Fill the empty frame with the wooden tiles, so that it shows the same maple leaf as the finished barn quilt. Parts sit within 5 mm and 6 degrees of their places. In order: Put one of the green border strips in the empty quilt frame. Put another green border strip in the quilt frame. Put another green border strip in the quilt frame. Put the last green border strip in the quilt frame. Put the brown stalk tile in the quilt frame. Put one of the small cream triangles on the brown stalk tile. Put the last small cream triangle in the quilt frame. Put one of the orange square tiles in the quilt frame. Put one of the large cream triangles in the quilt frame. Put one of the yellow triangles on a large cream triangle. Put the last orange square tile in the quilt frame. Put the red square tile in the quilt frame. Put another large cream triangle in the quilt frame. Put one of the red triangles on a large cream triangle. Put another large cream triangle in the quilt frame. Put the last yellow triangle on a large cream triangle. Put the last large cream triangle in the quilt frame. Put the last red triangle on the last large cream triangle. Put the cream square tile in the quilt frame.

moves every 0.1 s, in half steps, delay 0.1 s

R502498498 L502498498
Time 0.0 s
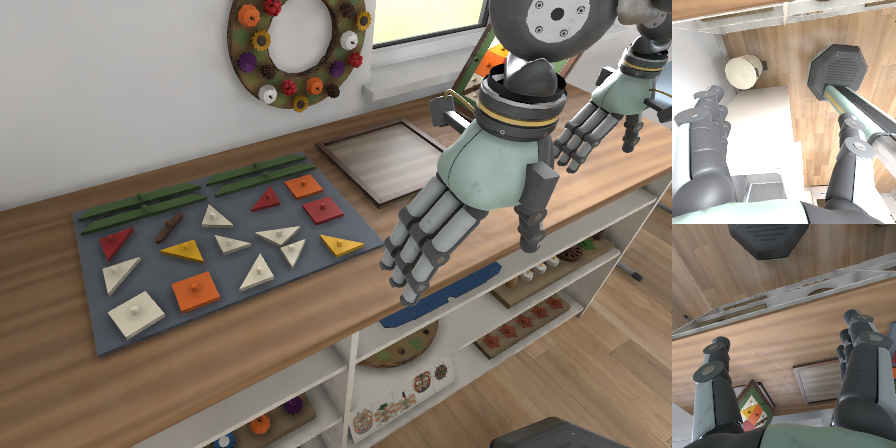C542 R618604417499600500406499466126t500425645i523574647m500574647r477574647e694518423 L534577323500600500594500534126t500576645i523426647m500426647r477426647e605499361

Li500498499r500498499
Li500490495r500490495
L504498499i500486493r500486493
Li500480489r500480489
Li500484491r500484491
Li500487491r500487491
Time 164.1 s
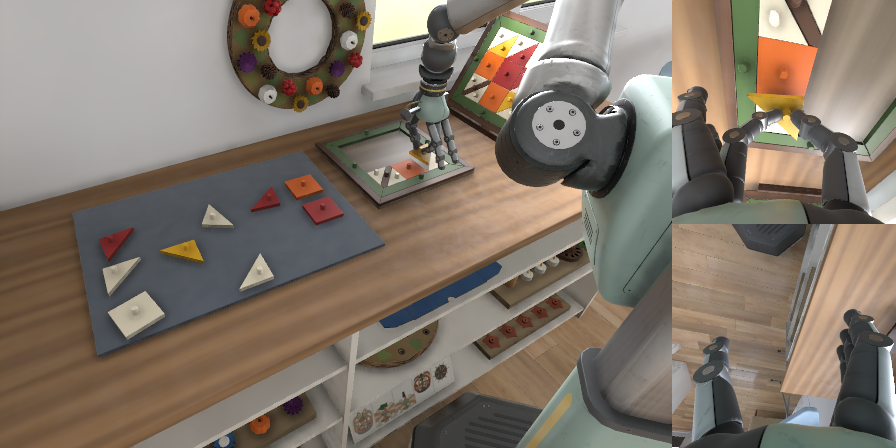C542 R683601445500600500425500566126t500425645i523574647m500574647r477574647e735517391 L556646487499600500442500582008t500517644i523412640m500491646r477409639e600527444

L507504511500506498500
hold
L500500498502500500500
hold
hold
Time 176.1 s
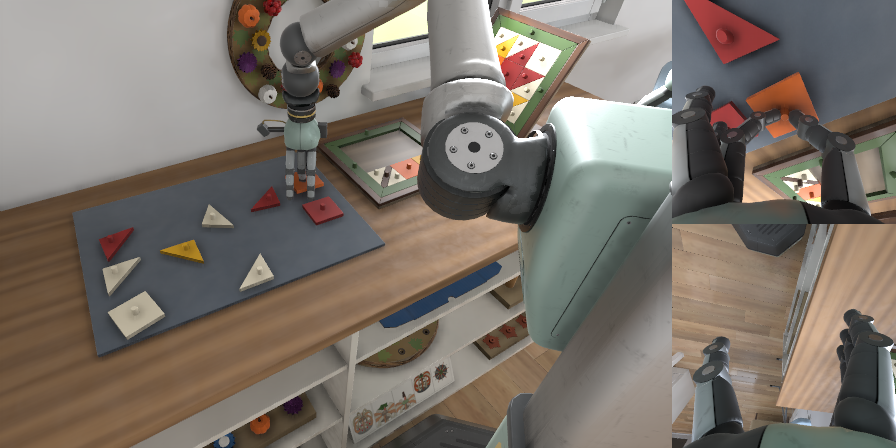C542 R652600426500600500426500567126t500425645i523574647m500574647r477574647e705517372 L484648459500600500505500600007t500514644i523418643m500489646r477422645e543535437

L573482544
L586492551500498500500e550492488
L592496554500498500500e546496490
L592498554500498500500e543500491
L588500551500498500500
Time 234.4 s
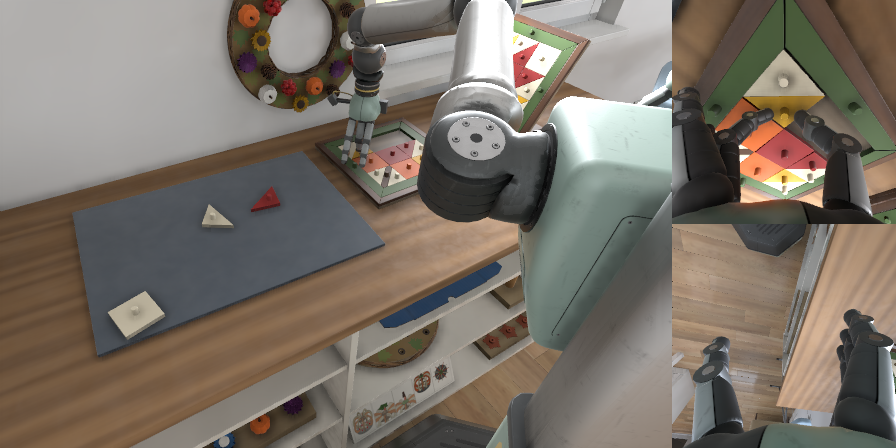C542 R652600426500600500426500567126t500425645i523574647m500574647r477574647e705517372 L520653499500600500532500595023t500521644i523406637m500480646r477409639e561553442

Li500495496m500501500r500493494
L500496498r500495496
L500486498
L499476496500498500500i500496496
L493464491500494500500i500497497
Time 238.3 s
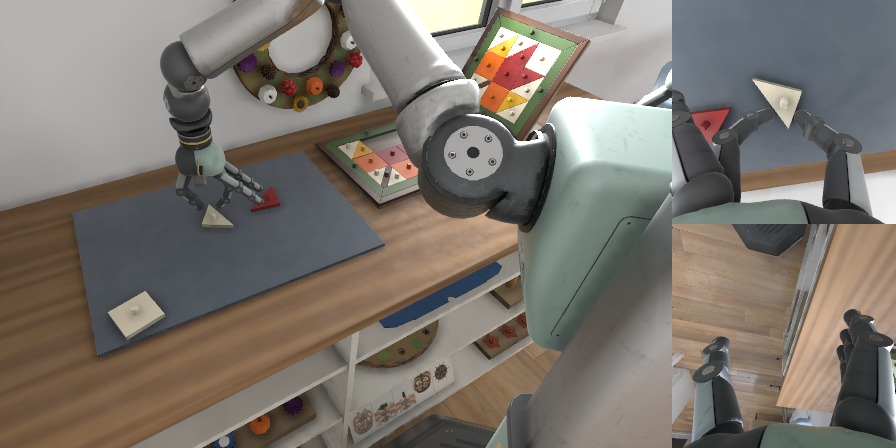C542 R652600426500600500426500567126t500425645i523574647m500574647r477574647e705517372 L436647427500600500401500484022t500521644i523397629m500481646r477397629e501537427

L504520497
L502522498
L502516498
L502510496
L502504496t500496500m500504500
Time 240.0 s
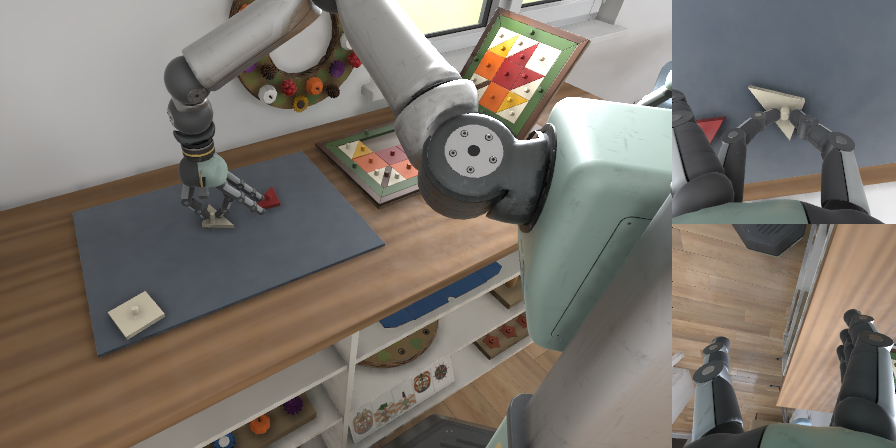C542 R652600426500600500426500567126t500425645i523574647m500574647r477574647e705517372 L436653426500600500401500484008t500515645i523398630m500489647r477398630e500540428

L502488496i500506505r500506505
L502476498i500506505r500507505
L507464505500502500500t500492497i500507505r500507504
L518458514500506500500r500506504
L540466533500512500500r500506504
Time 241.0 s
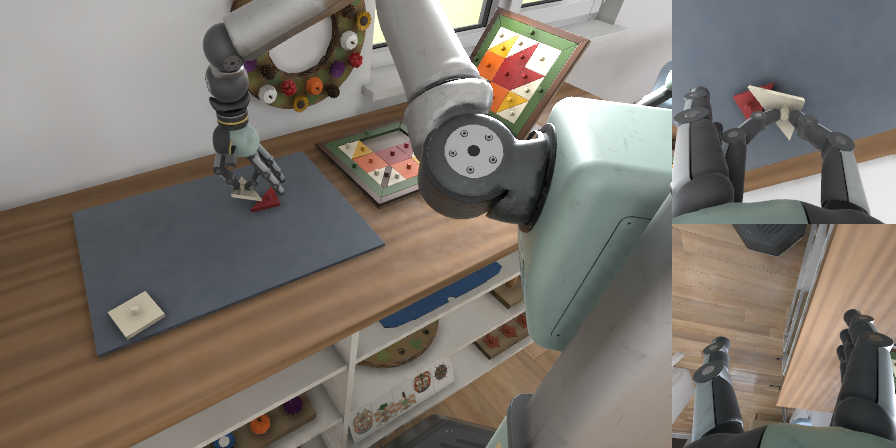C542 R652601426500600500426500567126t500425645i523574647m500574647r477574647e705517372 L453644442500600500400500503007t500514644i523415642m500489647r477417643e519534433

L591498578500528498500i500502501e565498510
L591496580502530500500i500504502e565502510
L591496580502530500500
L591498578500528498500
L593498580500530498500i500503501r500501500
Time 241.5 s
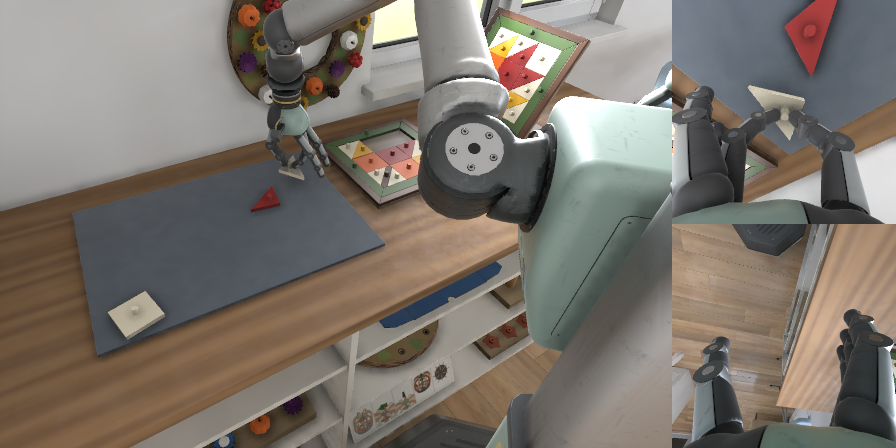C542 R652600426500600500426500567126t500425645i523574647m500574647r477574647e705517372 L477644465500600500405500530007t500514644i523418643m500489647r477419644e537534437

L593498580502530500500
L591496578502528500500
L591496578500528500500i500502501r500503501
L589498578500528498500
L589500578502528498500
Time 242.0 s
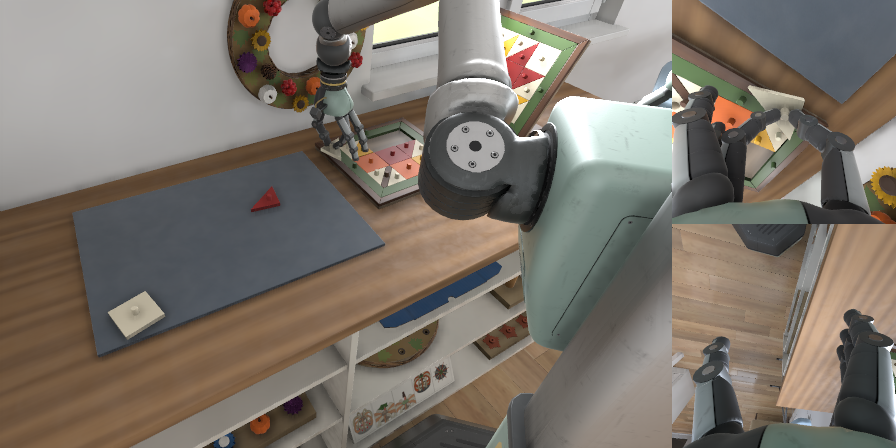C542 R652601426500600500426500567126t500425645i523574647m500574647r477574647e705517372 L502644488500600499416500555007t500514644i523421645m500489646r477420644e549538438

L581502575502526500500
L574504566502524500500e510544517
L556506549502518498500e508546517
L542508534500514498500e502542514
L524506519500508500500
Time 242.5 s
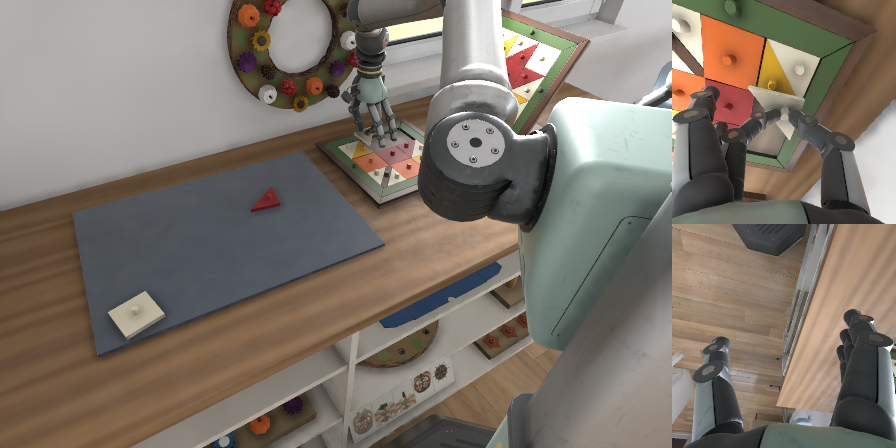C542 R652601426500600500426500567126t500425645i523574647m500574647r477574647e705517372 L522646507500600500431500572007t500514644i523422645m500489646r477422645e553547442

L509504507502504500500
hold
hold
hold
hold
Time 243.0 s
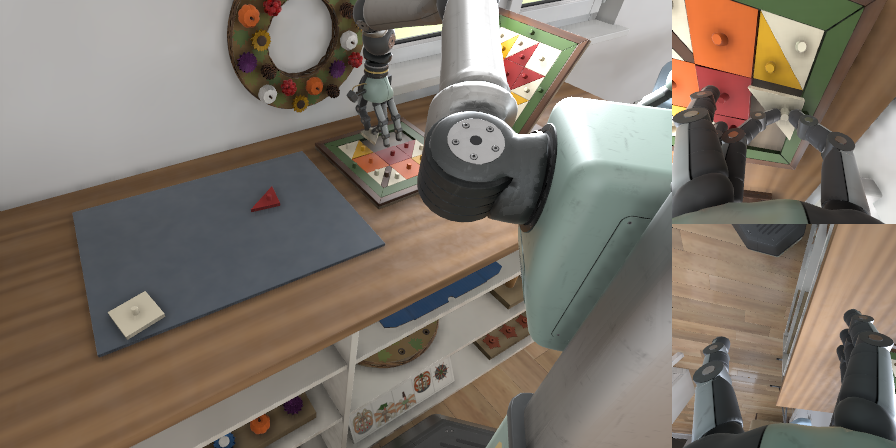C542 R652600426500600500426500567126t500425645i523574647m500574647r477574647e705517371 L526647510500600500434500575007t500514644i523422645m500489646r477422645e554550443

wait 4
L499498496
hold
hold
L500498498
L500500498
L500508498
L501518496
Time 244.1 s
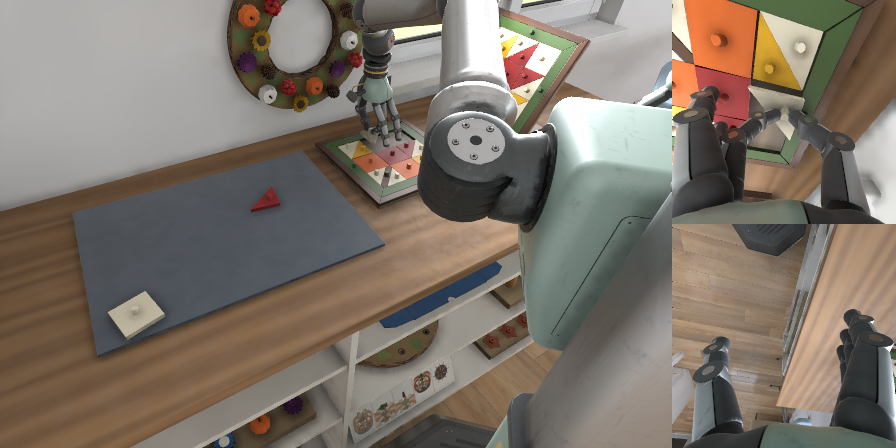C542 R652600426500600500426500567126t500425645i523574647m500574647r477574647e705517371 L525647510500600500434500575007t500514644i523422645m500489646r477422645e553550443

L501520496
L500518498
L500514498
L501512496t500494498m500510496
L499506496t500498500m500503499
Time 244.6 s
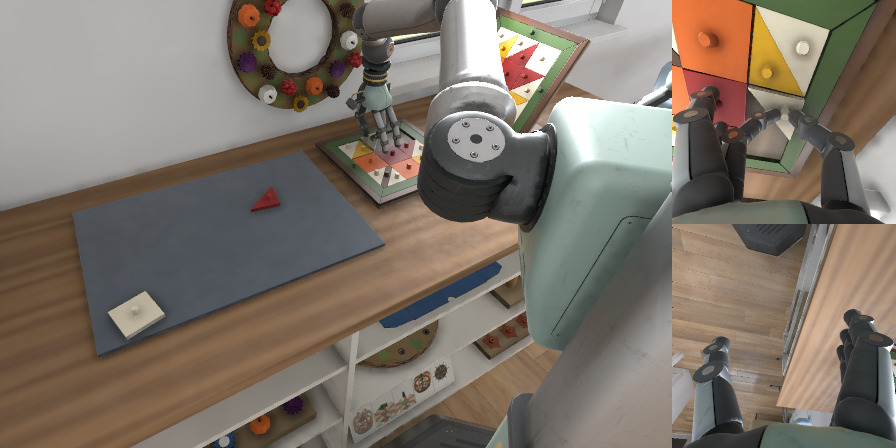C542 R652601426500600500426500567126t500425645i523574647m500574647r477574647e705517371 L525652510500600500434500575007t500514644i523422645m500489646r477422645e554553444

L498504498t500501500m500499500
L498502498
Lt500501500m500499500
Lt500501500m500499500
Lt500504500m500497500
L500498498t500507500i500492496m500492500r500492496
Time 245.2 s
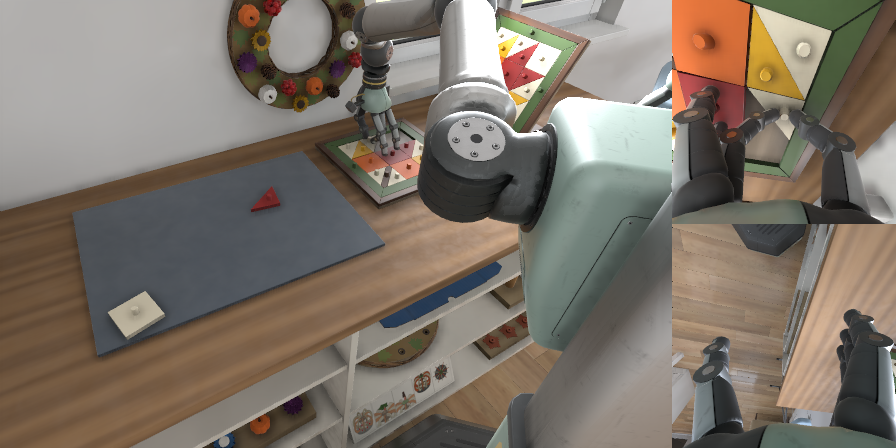C542 R652600426500600500426500567126t500425645i523574647m500574647r477574647e705517371 L525654510500600500434500575010t500516645i523422645m500487647r477422645e553554444

L500496498t500509500i500486492m500491500r500484491
Lt500508500i500486492m500494500r500483491
L501496496t500503500i500487491m500498500r500484490
L501496496t500499500i500488491r500489492
Lt500497500i500490492m500501500r500493494
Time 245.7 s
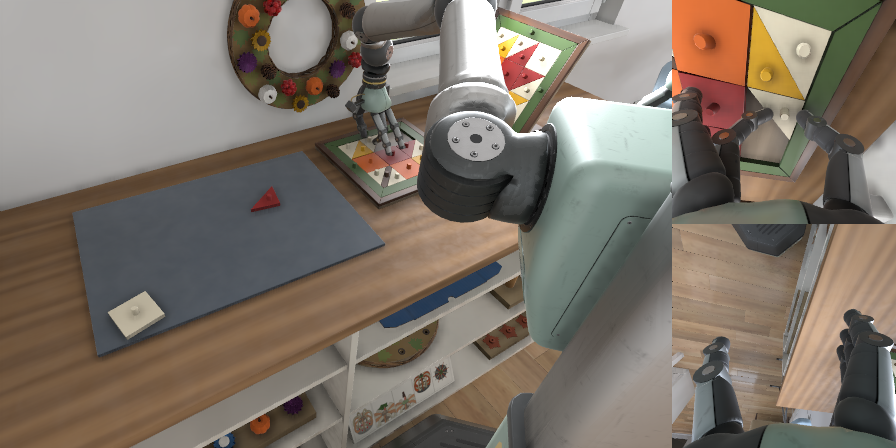C542 R652601426500600500426500567126t500425645i523574647m500574647r477574647e705517372 L525653510500600500434500575026t500524645i523407636m500480647r477403634e553554444

L500496498
L500488498i500496497r500498498
L499476496r500497497
L493464491500502500500
L484460480500506500500
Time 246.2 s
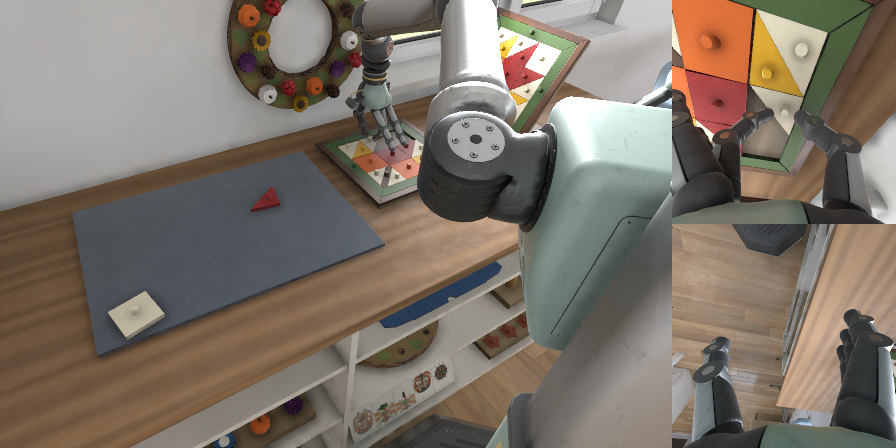C542 R652601426500600500426500567126t500425645i523574647m500574647r477574647e705517371 L525650510500600500434500575023t500521645i523398629m500481647r477400632e554552444

L463466455500512500500r500496496
L440478432500516500500
L422490416500520500500
L411496406500522500500
L408500402500524500500
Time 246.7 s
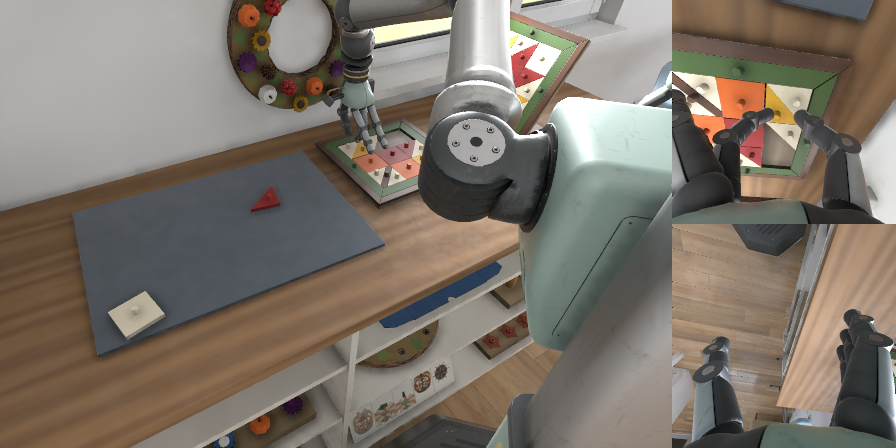C542 R652600426500600500426500567126t500425645i523574647m500574647r477574647e705517371 L513644497500600501443499582022t500521645i523398629m500481647r477400632e557546441

L408500402500524502500
L408500400498524502500
L408498402498524500500e459504509
L408498402500524500500e449502508
L409500404500524502500e441494503
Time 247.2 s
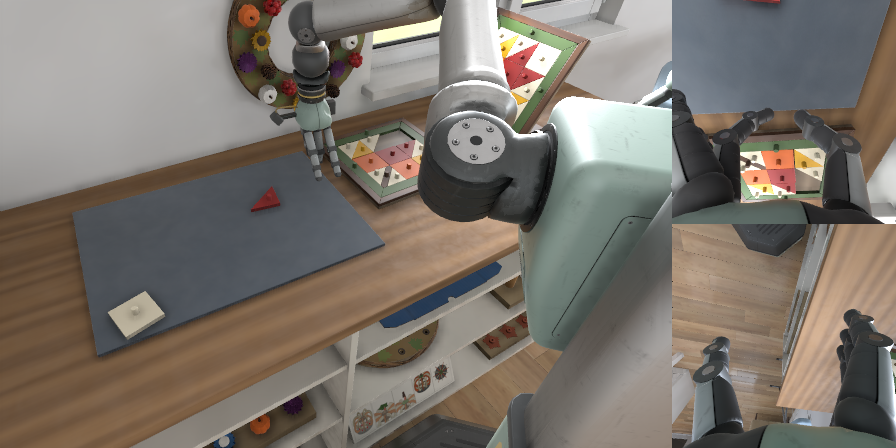C542 R652600426500600500426500567126t500425645i523574647m500574647r477574647e705517372 L486644467500600500465500594022t500521645i523398629m500481647r477400632e551547442

L419504411500522502500e436492500
L426506418500520500500e437498500
L442508434500516500500e449508502
L460510453500510502500
L477508475500506502500
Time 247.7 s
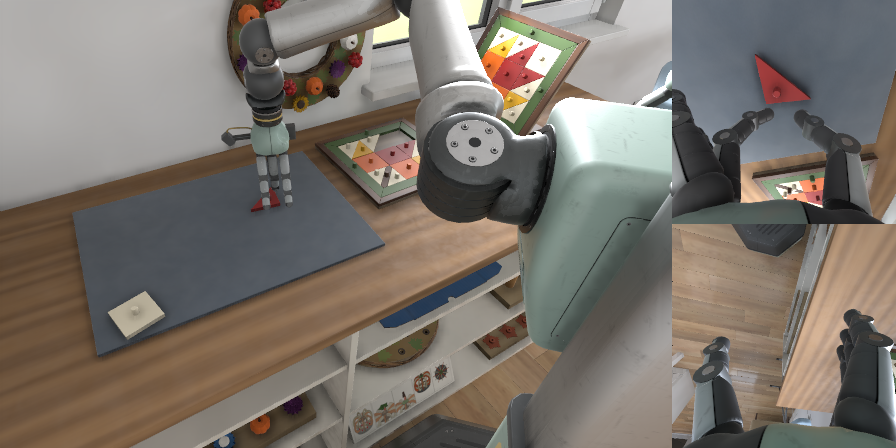C542 R652600426500600500426500567126t500425645i523574647m500574647r477574647e705517372 L466646446501600500482500598022t500521645i523398629m500481647r477400632e535546442

L490504487
hold
L501498496500500500500
hold
hold
hold
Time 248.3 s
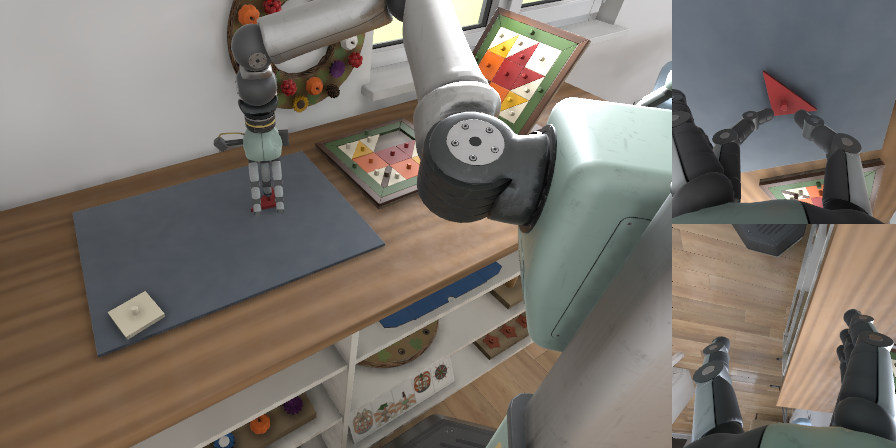C542 R652600426500600500426500567126t500425645i523574647m500574647r477574647e705517372 L464647444500600500484500599022t500521645i523398629m500481647r477400632e532548442

hold
hold
L504498499
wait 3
L502506498
L502514498
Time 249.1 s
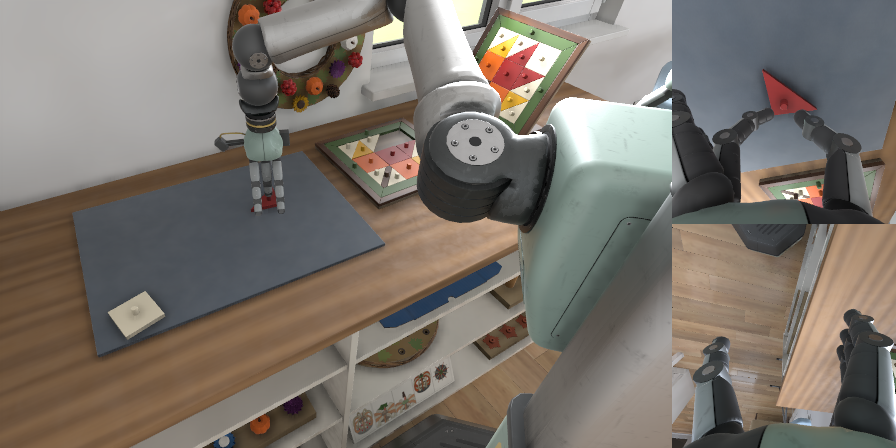C542 R652600426500600500426500567126t500425645i523574647m500574647r477574647e705517372 L464647444500600500484500599022t500521645i523398629m500481647r477400632e532548442

L502520498
L502522498
L502518498
L502512498t500499500m500502500r500497497
Lt500496500m500505500
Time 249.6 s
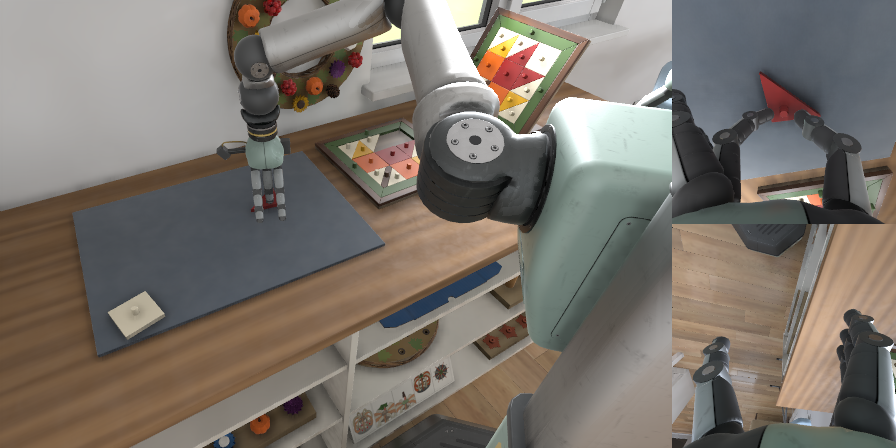C542 R652600426500600500426500567126t500425645i523574647m500574647r477574647e705517372 L465653444500600500484500599022t500521645i523398629m500481647r477400632e531551443

L500502498m500505500
Lt500496500m500505500r500497497
Lt500496500m500505500
L502500498t500496500m500505500
Lt500496500m500505500
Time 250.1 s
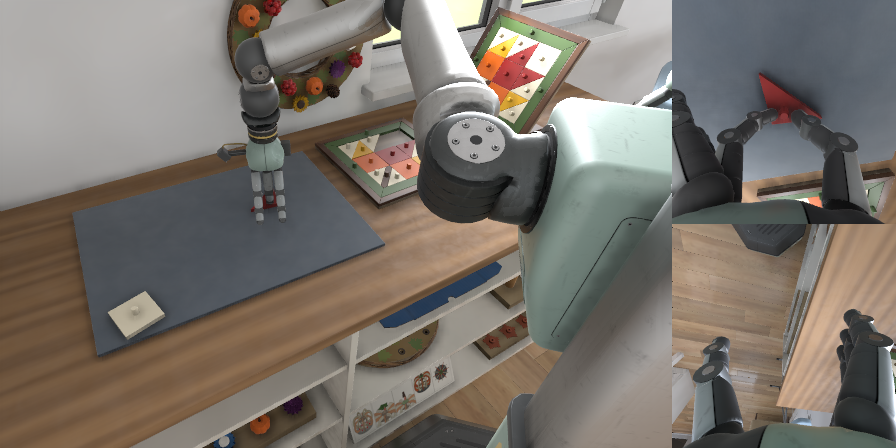C542 R652600426500600500426500567126t500425645i523574647m500574647r477574647e705517372 L465653444500600500484500599013t500517645i523398629m500486646r477401632e531551444

Lt500496500m500500501
Lt500499500m500502499
Lt500497498i500502502m500507497r500498498
Lt500494497i500506505m500512495r500501501
Lt500493497m500513494r500505504
Li500506505r500506505
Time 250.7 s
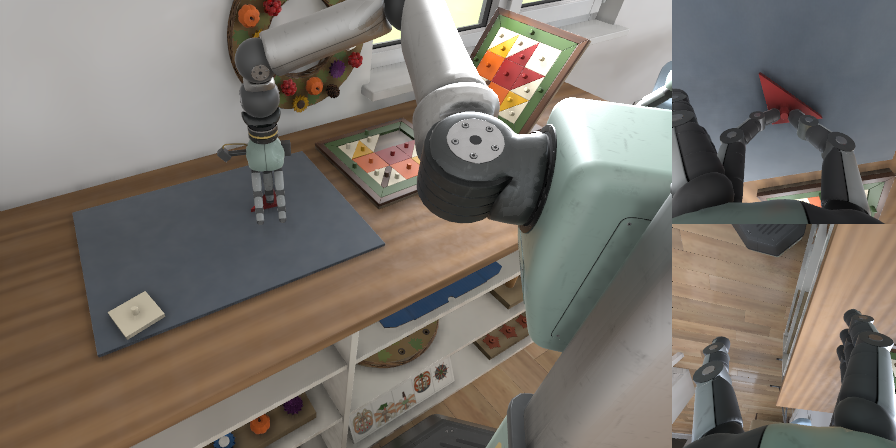C542 R652601426500600500426500567126t500425645i523574647m500574647r477574647e705517372 L465654444500600500484500599007t500514644i523401632m500489646r477402634e531551444

L500498498i500506505m500512495r500506505
L500488498i500506505r500505504
L502478498i500507505r500504503
L508464503t500496498m500508497
L517456512t500498500i500501501m500504499r500500499
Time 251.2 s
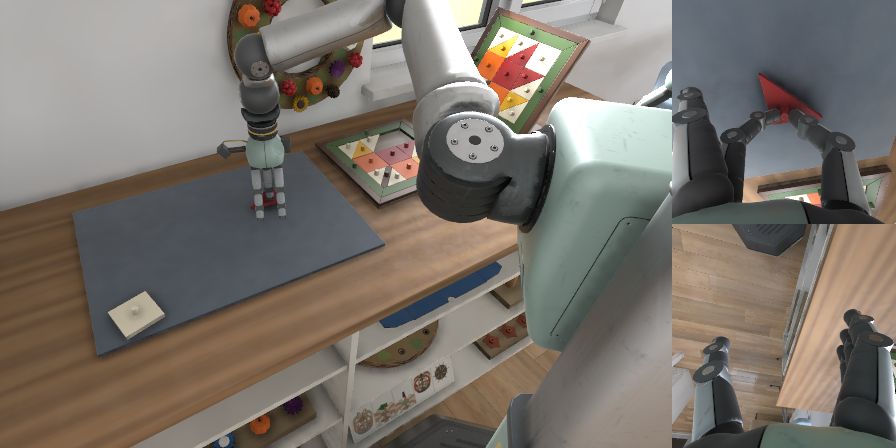C542 R652600426500600500426500567126t500425645i523574647m500574647r477574647e705517372 L465652444500600500484500599007t500514644i523408638m500489646r477409639e532550443

L540462531500498500500r500498498
L566476553500496500500t500497499r500496497
L582488569500494500500i500498498m500505498
L589496576500494500500i500497498m500506498
L593498578500494500500e562492492
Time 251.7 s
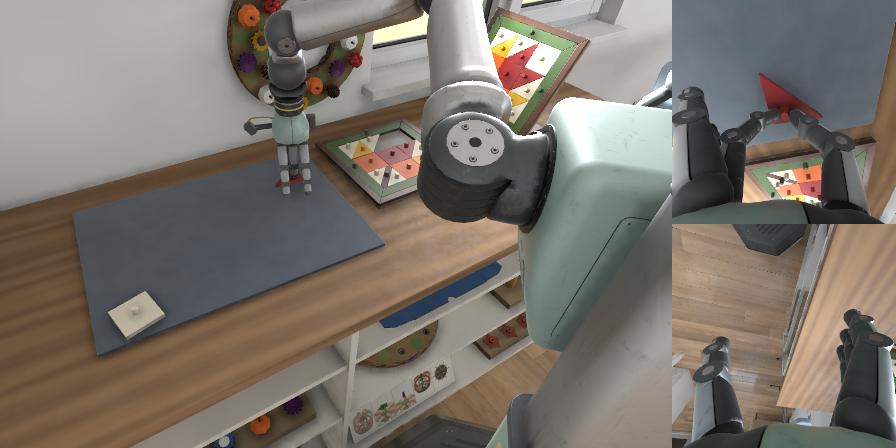C542 R652600426500600500426500567126t500425645i523574647m500574647r477574647e705517372 L480644458500600500481500598008t500514645i523409639m500489646r477410640e544545442

L591498576500494498500i500501500r500496497
L593498578500494498500i500499499
L591498576500496500500
L593496578500496500500i500502501
L591498578500494500500
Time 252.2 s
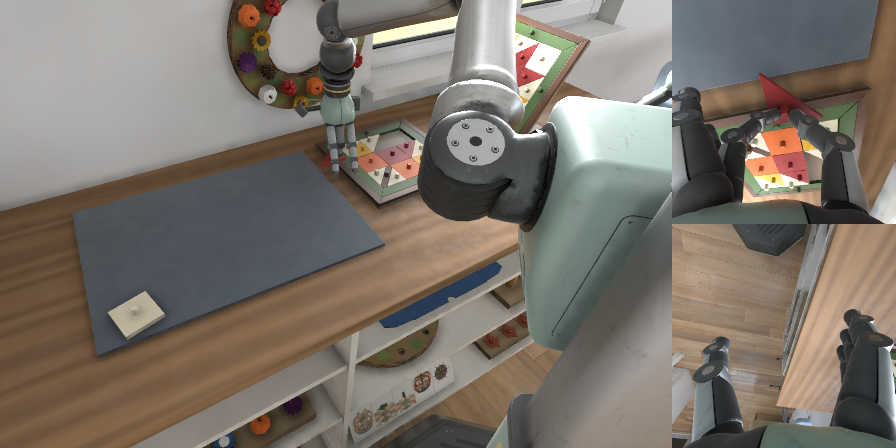C542 R652601426500600500426500567126t500425645i523574647m500574647r477574647e705517372 L504644480500600500476500597008t500515645i523406637m500489646r477409639e559544440

L591498578502494498500
L587498574502494498500i500503502
L584502571500494500500
L575506564500496500500
L560508550502496498500
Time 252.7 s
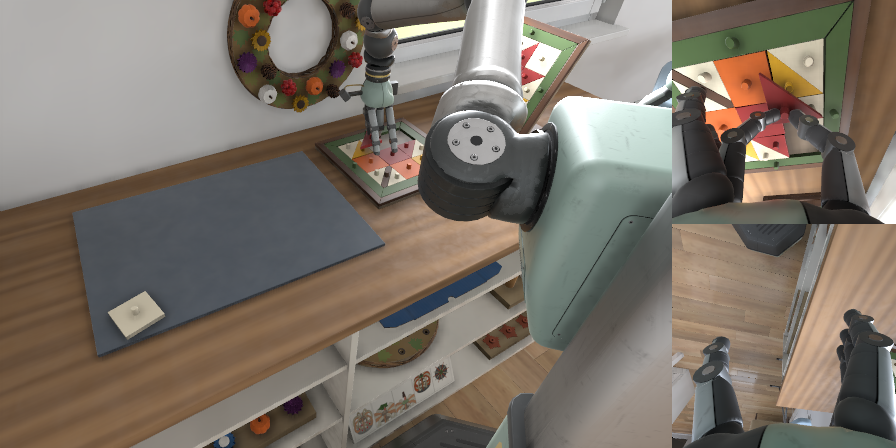C542 R652600426500600500426500567126t500425645i523574647m500574647r477574647e705517372 L528645501499600499471501596008t500515645i523411640m500489646r477409639e563546440

L540506533
L522504519
L511504507
hold
hold
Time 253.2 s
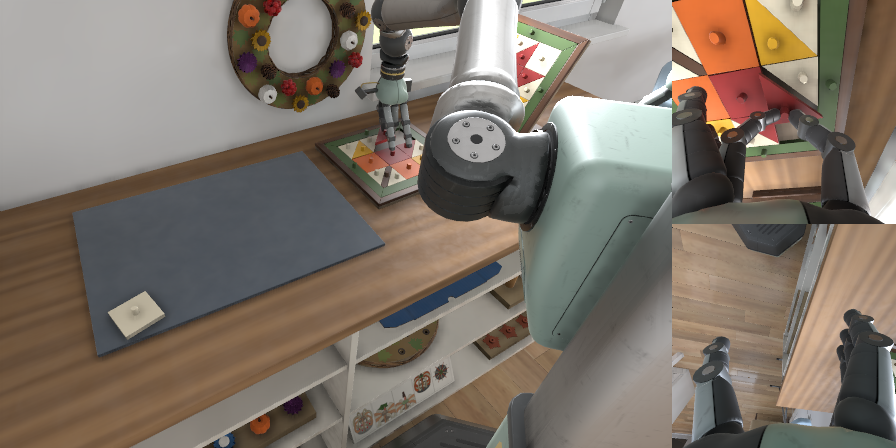C542 R652600426500600500426500567126t500425645i523574647m500574647r477574647e705517372 L536647508500600500469500595008t500515645i523412640m500489646r477409639e562550441

L500498498
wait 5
L497498496
hold
hold
L500498498
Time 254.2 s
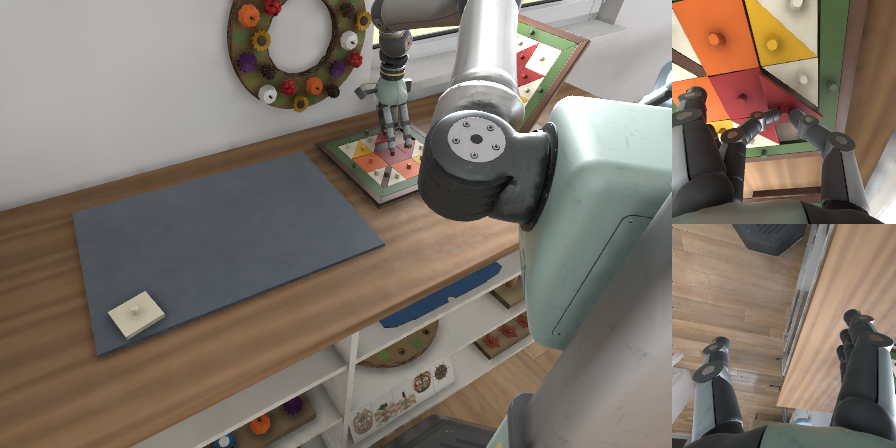C542 R652601426500600500426500567126t500425645i523574647m500574647r477574647e705517372 L535647508500600500469500595008t500515645i523412640m500489646r477409639e562550441

hold
L500500498
L500508498
L502516498
L502518498
L501516496
L501514496
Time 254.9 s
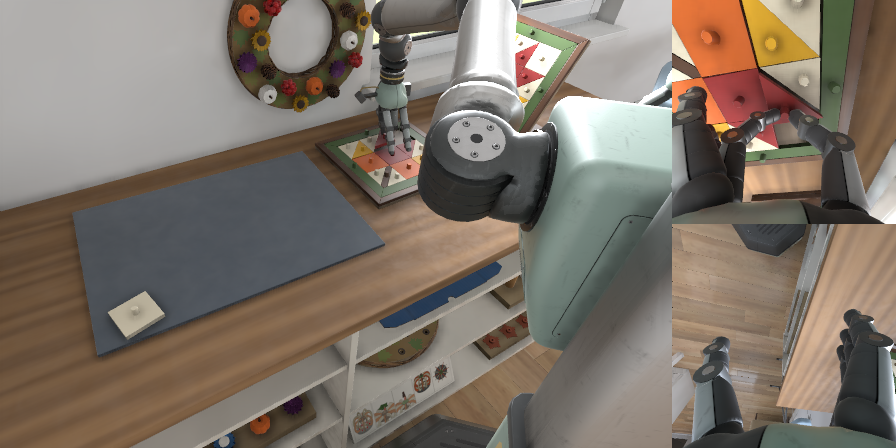C542 R652601426500600500426500567126t500425645i523574647m500574647r477574647e705517372 L536650509500600500469500595008t500515645i523412640m500489646r477409639e562552442

L501512496t500497499m500504498e499520506
L499508496t500499500m500501500r500499499e499518506
L499504496t500501500m500499500r500499500
L499502496
Lt500501500m500499500r500499499
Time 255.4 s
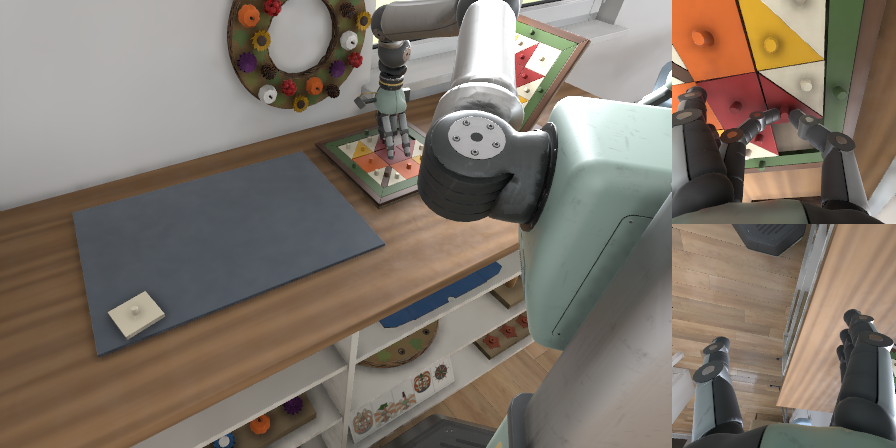C542 R652600426500600500426500567126t500425645i523574647m500574647r477574647e705517372 L535653508500600500469500595009t500515645i523412640m500488647r477410639e563554442

Lt500502500
Lt500504500m500497500
L500496498t500507500i500495497m500494500r500497498
L500494498t500506500i500491494r500492494
Lt500503500i500489492r500491493
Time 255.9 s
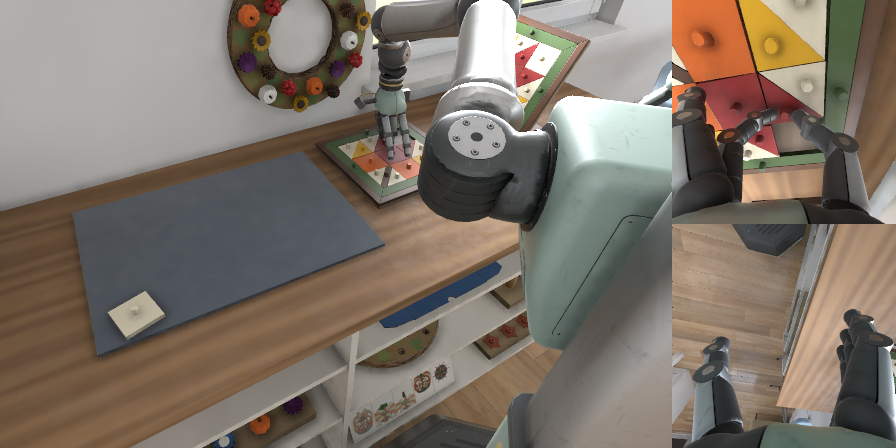C542 R652601426500600500426500567126t500425645i523574647m500574647r477574647e705517372 L535653508500600500469500595018t500520645i523409639m500484647r477408638e563555442

L501496496i500491493r500492493
Lt500499500i500494495m500499500r500494495
Li500496496
L498496498
L498488498
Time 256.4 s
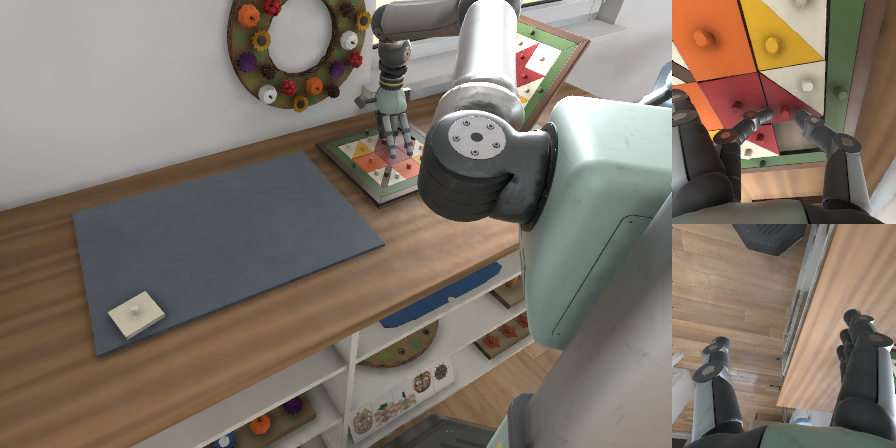C542 R652601426500600500426500567126t500425645i523574647m500574647r477574647e705517372 L535653508500600500469500595022t500521645i523399631m500481647r477398629e563554442

L499478496
L495466489i500498498
L486458480
L463466455500502500500i500498498
L440478430500504500500i500495495
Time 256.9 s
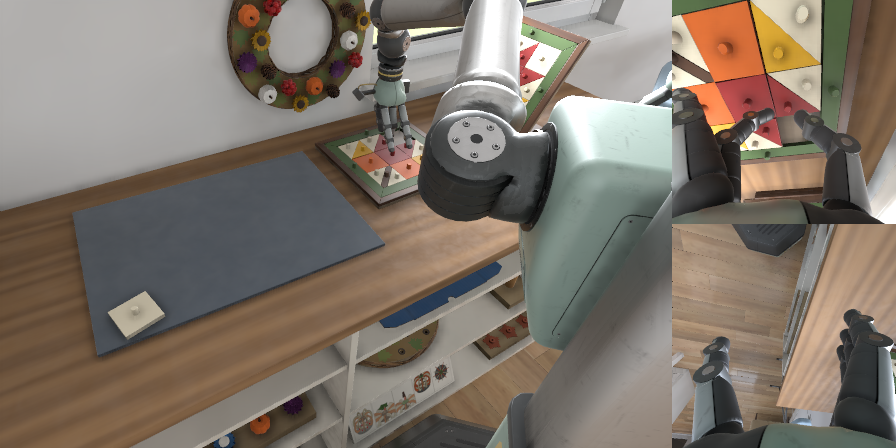C542 R652601426500600500426500567126t500425645i523574647m500574647r477574647e705517372 L533646505500600501470499595022t500521645i523403634m500481647r477398629e564550441

L428490412500506500500
L420494403500506502500
L416498399498506502500
L414500398498504500500
L416500399500504500500e477496505
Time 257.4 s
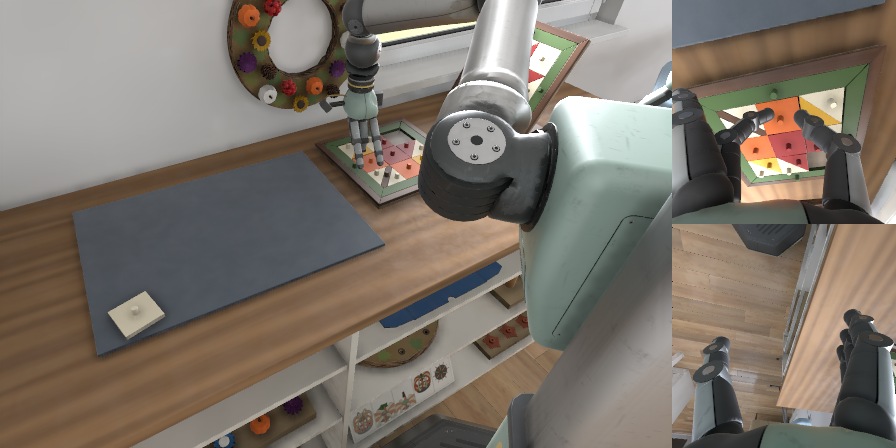C542 R652600426500600500426500567126t500425645i523574647m500574647r477574647e705517372 L515643483500600500474500597022t500521645i523402633m500481647r477398629e568546438

L416498399500506500500e471494506
L414498396500506502500e460500511
L416498401500506502500e452504514
L416500401498506502500e442504515
L418498401498506500500e430500513
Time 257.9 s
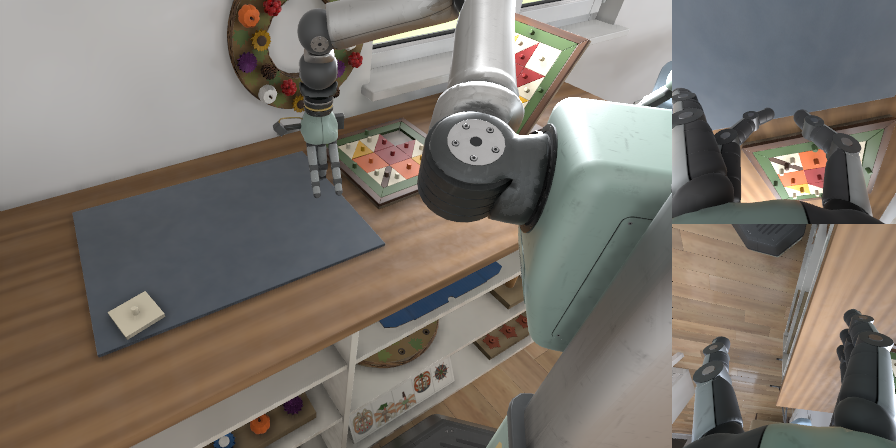C542 R652600426500600500426500567126t500425645i523574647m500574647r477574647e705517372 L490644453500600501479499598022t500521645i523402633m500481647r477398629e559545440

L416498401500506500500e417480504
L416498399500506502500e410478497
L416498397500506502500
L416498399
L416500401500506500500
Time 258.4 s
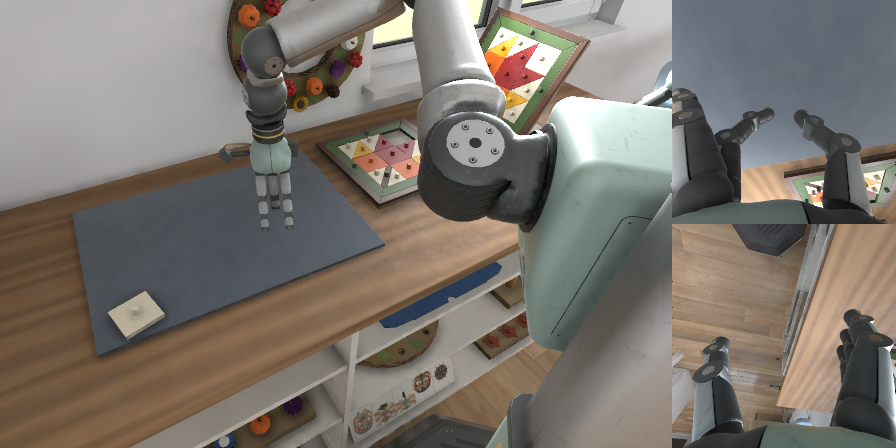C542 R652600426500600500426500567126t500425645i523574647m500574647r477574647e705517372 L468643425500600500485500599022t500521645i523402633m500481647r477398629e536542441

L418500401500506500500
L416498399500506502500
L416498397500506502500
L418496399500506502500e396498449
L416498399500506502500e398484433
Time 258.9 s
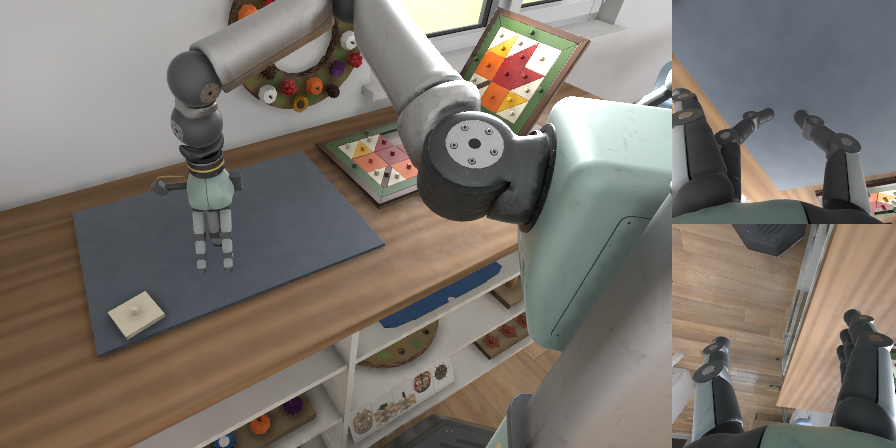C542 R652600426500600500426500567126t500425645i523574647m500574647r477574647e705517372 L445644398500600500490500600022t500521645i523402633m500481647r477398629e506546434

L418500399e402496429
L422500401500504500500
L425502406500506500500i500498498
L432506417500506502500e430516431
L448510435e451502439
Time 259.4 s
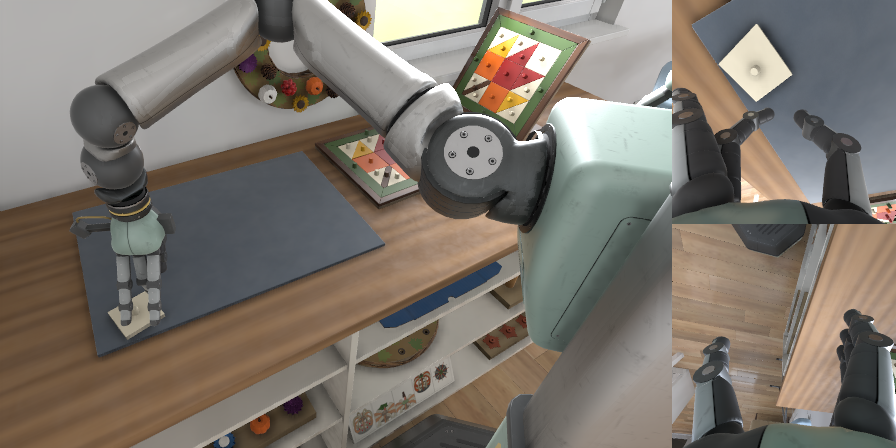C542 R652600426500600500426500567126t500425645i523574647m500574647r477574647e705517372 L424644372501600500495500600022t500521645i523403634m500481647r477398629e480547415

L464510453500502502500i500498498e465506455
L481506473i500497497
L492504487
hold
L501500496i500495496
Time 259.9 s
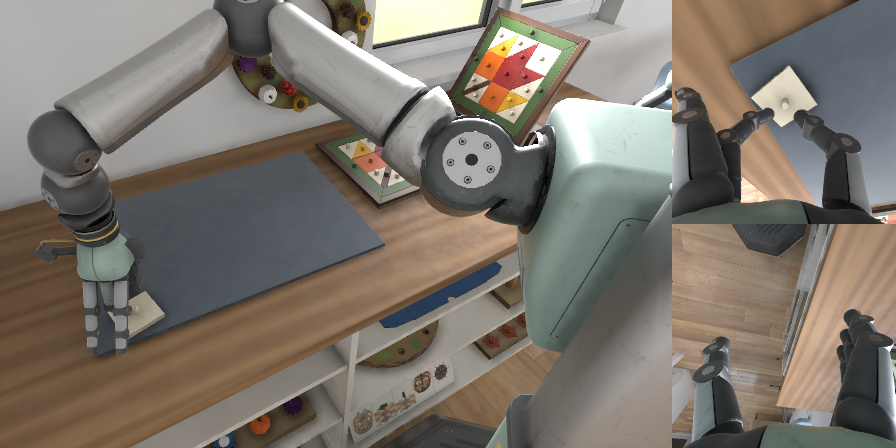C542 R652600426500600500426500567126t500425645i523574647m500574647r477574647e705517372 L417647363500600500497500600022t500521645i523405636m500481647r477398629e471549404

hold
hold
Li500496497
Li500496496
Li500497497
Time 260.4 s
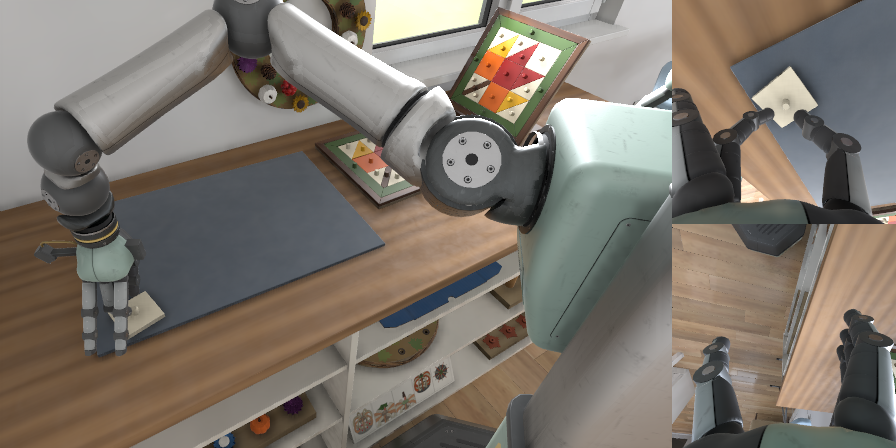C542 R652600426500600500426500567126t500425645i523574647m500574647r477574647e705517372 L417647363500600500496500600022t500521645i523400632m500481647r477398629e471549404

hold
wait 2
L502498498
L504498499
hold
hold
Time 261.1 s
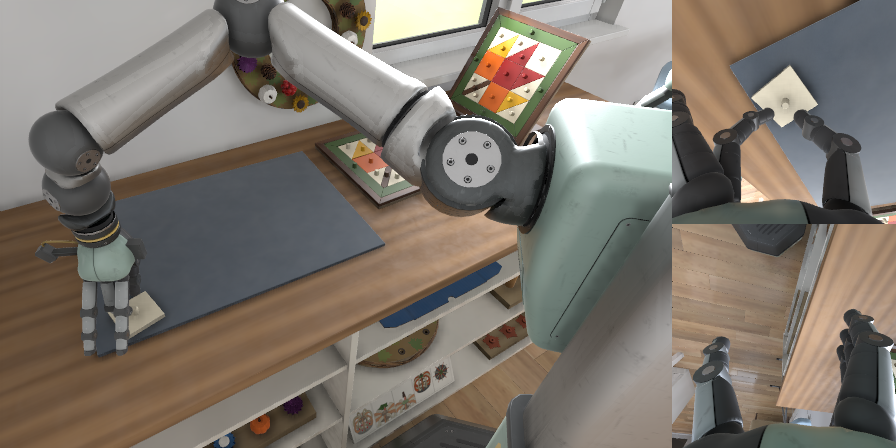C542 R652600426500600500426500567126t500425645i523574647m500574647r477574647e705517372 L417647363500600500496500600022t500521645i523398629m500481647r477398629e471549405

hold
L500506500
L500516502
L500522500
L500522498502500500500
L500516498
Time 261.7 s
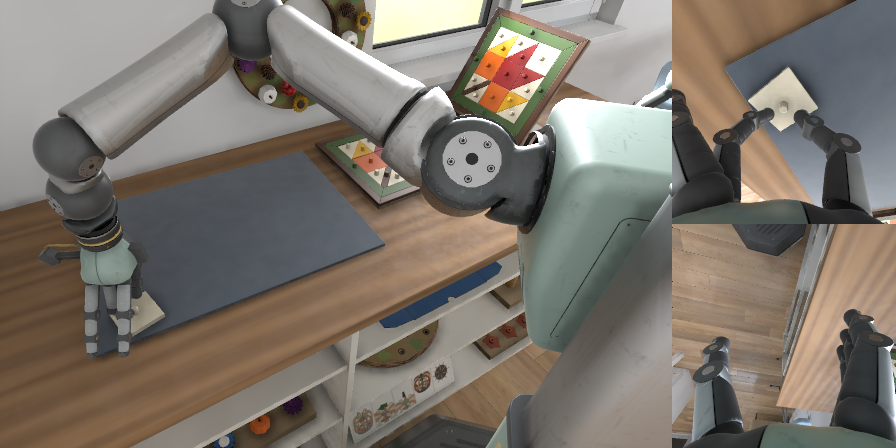C542 R652600426500600500426500567126t500425645i523574647m500574647r477574647e705517372 L417650363500600500496500600022t500521645i523398629m500481647r477398629e471550404

L500510500t500499500m500502500
L502504498t500495500m500505500
L502502498
Lm500506500
Lt500495500m500505500
